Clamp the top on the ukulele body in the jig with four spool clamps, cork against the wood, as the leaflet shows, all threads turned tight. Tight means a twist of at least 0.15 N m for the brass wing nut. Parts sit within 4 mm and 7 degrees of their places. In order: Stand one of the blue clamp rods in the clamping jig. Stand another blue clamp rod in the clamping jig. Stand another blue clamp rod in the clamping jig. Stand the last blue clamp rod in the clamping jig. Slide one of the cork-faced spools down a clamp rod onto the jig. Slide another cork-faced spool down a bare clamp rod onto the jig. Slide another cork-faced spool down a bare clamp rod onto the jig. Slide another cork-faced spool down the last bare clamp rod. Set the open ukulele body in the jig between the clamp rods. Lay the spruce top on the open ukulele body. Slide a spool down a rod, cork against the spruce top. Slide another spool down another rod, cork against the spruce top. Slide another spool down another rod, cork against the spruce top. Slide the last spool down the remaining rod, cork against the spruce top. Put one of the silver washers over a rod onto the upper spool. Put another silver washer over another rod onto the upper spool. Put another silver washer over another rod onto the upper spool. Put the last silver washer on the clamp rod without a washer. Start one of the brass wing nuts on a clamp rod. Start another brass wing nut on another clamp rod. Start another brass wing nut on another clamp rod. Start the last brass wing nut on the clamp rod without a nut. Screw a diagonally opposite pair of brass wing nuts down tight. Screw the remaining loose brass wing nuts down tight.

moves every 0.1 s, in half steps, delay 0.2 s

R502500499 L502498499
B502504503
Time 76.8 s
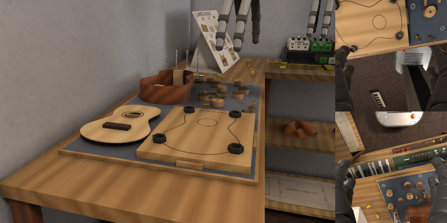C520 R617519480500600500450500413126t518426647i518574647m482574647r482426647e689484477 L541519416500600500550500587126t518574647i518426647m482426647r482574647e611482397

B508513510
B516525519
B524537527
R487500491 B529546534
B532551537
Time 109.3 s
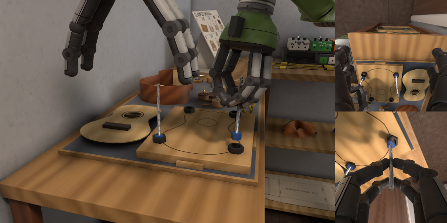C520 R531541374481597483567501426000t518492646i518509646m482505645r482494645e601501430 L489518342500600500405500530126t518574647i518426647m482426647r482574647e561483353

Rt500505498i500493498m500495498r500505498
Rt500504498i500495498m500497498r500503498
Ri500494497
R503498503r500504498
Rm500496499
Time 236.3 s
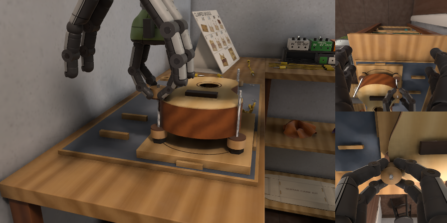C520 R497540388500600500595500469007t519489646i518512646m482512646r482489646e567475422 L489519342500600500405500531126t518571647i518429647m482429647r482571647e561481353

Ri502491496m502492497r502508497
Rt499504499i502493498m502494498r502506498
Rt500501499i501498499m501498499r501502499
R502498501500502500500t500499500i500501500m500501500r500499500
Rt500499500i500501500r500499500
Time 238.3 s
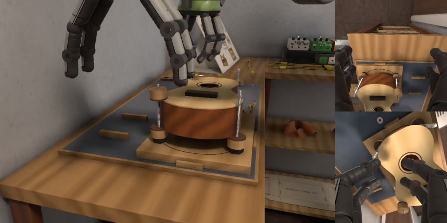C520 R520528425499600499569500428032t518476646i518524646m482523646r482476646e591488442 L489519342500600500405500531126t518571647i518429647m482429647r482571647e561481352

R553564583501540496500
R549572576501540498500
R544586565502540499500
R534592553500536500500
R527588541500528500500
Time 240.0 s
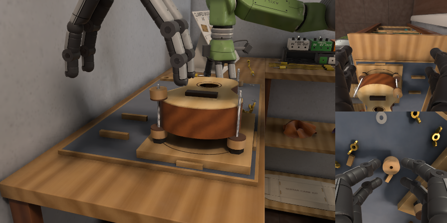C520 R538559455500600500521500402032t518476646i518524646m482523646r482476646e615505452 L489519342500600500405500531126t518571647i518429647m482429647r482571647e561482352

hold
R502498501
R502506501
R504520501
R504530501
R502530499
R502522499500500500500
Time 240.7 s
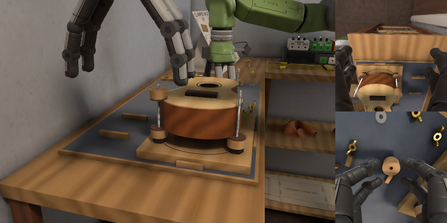C520 R538561455500600500521500402032t518476646i518524646m482523646r482476646e615506452 L489519342500600500405500531126t518571647i518429647m482429647r482571647e561482352

R502510501
hold
hold
hold
Rt500504500i500495500m500496500r500505500
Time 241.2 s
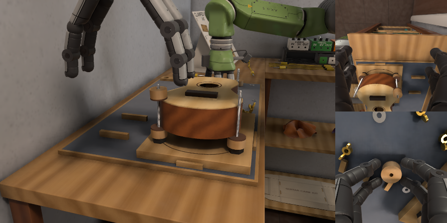C520 R538566455500600500521500402032t518476646i518524646m482523646r482476646e615507452 L489519342500600500405500531126t518571647i518429647m482429647r482571647e561482352

hold
Rt500504500m500496500
Rt500504500i500495500m500496500r500505500
Rt500504500i500495500m500496500r500505500
Rt500504500m500496500r500505500
Rt500504500i500495500m500496500r500505500
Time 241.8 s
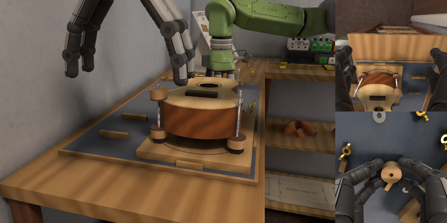C520 R538566455500600500521500402020t518482646i518518646m482519646r482482647e616507452 L489519342500600500405500531126t518571647i518429647m482429647r482571647e561482352

Rt500504500i500495500m500496500r500505500
Rt500504500i500495500m500496500r500505500
Rt501500500i500499500m500499500r500501500
Rt500503499i500495498m500495498r500505498
Rt500506497i500490495m500490496r500510495
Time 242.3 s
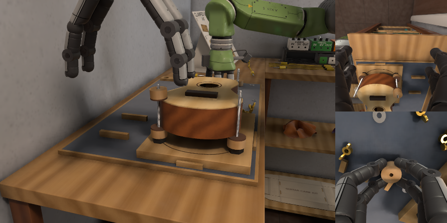C520 R538566455500600500521500402010t518487647i518513647m482514647r482487647e616507452 L489519342500600500405500531126t518571647i518429647m482429647r482571647e561482352

Rt500509496i500487494m500487495r500514494
hold
R502488499m500490496r500511495
R502470499t499507497m500491496
R499448490
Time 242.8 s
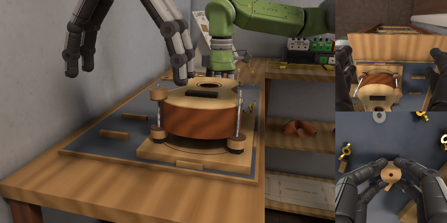C520 R538566455500600500521500402008t519488646i518512646m482511646r482489646e616507452 L489519342500600500405500531126t518571647i518429647m482429647r482571647e561482352

R499428471r500510496
R497414457
R497408449
R495410441
R495420433
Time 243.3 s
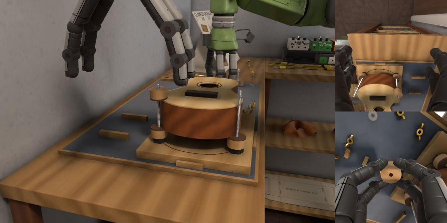C520 R537549448499600500521500402008t519488646i518512646m482511645r482489646e614503452 L489519342500600500405500531126t518571647i518429647m482429647r482571647e561482352

R493430423
R493442415
R493456409
R493474403
R492484399
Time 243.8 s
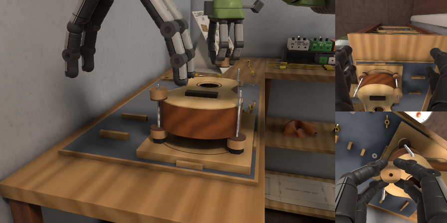C520 R535530426500600500521500402008t519488646i518512646m482511645r482489646e605493445 L489519342500600500405500531126t518571647i518429647m482429647r482571647e561482353

R492490397
R492490397
R492490397
R492490397
R492490399
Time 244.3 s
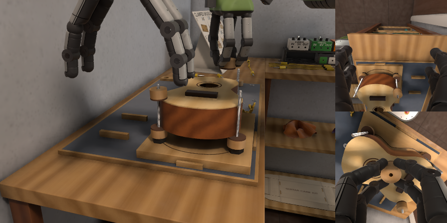C520 R532527401500600501521500402008t519488646i518512646m482511645r482489646e598491436 L489519342500600500405500531126t518571647i518429647m482429647r482571647e561482353

R492492407
R493496423
R497500449
R501500479
R501500498
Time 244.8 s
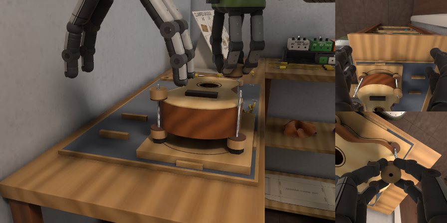C520 R530526377500600501521500402008t519488646i518512646m482511645r482489646e589487422 L489519341500600500405500531126t518571647i518429647m482429647r482571647e561482353

hold
hold
R514510505
R525522508i501488495m501492497r501510496e519514510
R524526506e519516510
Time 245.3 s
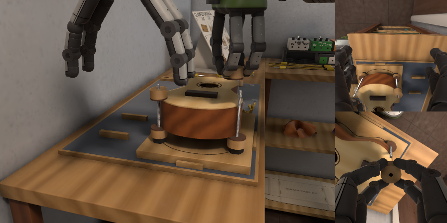C520 R530527376500600500521500402008t519488646i518512646m482511645r482489646e588488420 L489519342500600500405500531126t518571647i518429647m482429647r482571647e561482353

R514520505e509512504
Ri501488495m501491497r501510496e502508501
R503502503i501488495m501491496r501510496
Ri501488495m501491496r501510496
Ri501488495m501491496r501510496
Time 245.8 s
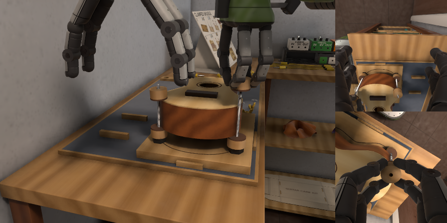C520 R533531376500600500521500402008t519488646i518512646m482512646r482489646e591491422 L489519342500600500405500531126t518571647i518429647m482429647r482571647e561482353

Rt499508497i501488495m501491497r501510496
R504500499i501488495m501492497r501510496
R504502499i501488495m501491497r501510496
R502506501i501487495m501491496r501510496
R502508501i501487495m501491496r501510496
R502506501i501488495m501491496r501510496
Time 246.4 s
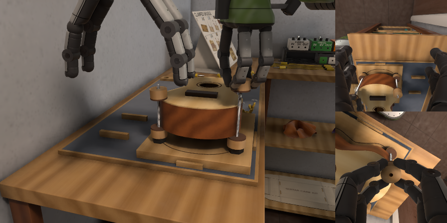C520 R533532376500600500521500402008t519488646i518512646m482512646r482489646e591491422 L489519342500600500405500531126t518571647i518429647m482429647r482571647e561482353

Ri502488494m502491496r502510496
Ri502488494m502491496r502510496
Ri502488495m502491497r502510497
Ri502488495m502491497r502510496
Ri502488495m502491497r502510496
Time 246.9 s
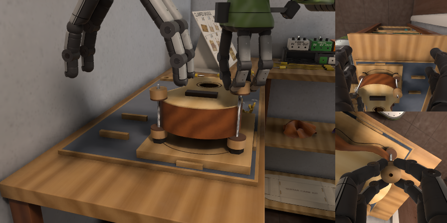C520 R533533376500600500521500402008t519488646i518511646m482512645r482489646e592492422 L489519342500600500405500531126t518571647i518429647m482429647r482571647e561482353

Ri502488495m502491496r502511495
Ri502488496m502490496r502511496
R502500501i502488496m502490496r502510496
R502512501i502488495m502490496r502510496
R502526501i502488495m502490496r502511496
R502528501i502488495m502490496r502511496
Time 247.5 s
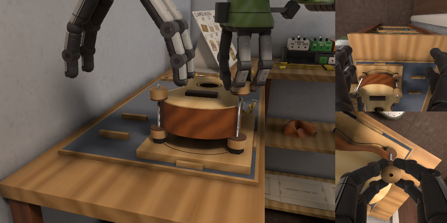C520 R533533376500600500521500402007t519488646i518511646m482512646r482489646e592492422 L489519342500600500405500531126t518571647i518429647m482429647r482571647e561482353

R502522501i502488495m502490496r502511496
R502512501i502488495m502490496r502511495
Ri502488495m502490496r502511495
Ri502488495m502491496r502511496
Ri502488495m502490496r502510496
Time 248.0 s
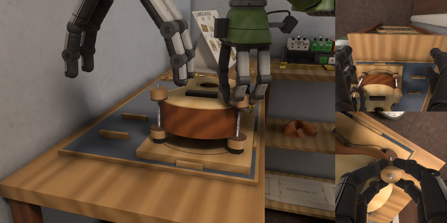C520 R533539376500600500521500402007t519488646i518511646m482512646r482489646e592495423 L489519342500600500405500531126t518571647i518429647m482429647r482571647e561482353

R502500501t499506497i502490495m502492496r502509496
Rt500503499i501496499m501497499r501504499
R502500501500502500500t500499500i500501500m500501500r500499500
Rt500499500m500501500
R502500501500500500500t500498500i500501500m500502500r500498500
R502498501500498500500t500498500i500502500m500502500r500498500
R502494501t500495500i500505500m500504500r500495500
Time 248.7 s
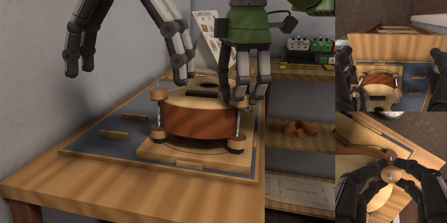C520 R533539376500600500520500402010t519487646i518513646m482513646r482488646e592495423 L489519342500600500405500531126t518571647i518429647m482429647r482571647e561482353

R503476505t500490500i500511500m500509500r500489500
R505452511t500492501i500510500r500489500
R513452542i500507500r500493500
R521468581i500502500
R527486605m500501501
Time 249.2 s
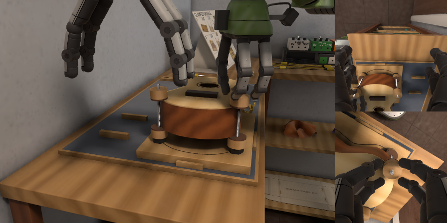C520 R533534377500600500521500402028t519478646i518522646m482521646r482478646e592493423 L489519342500600500405500531126t518571647i518429647m482429647r482571647e561482353

R529492610
R528498608
R528498608
R528498608
R528498608
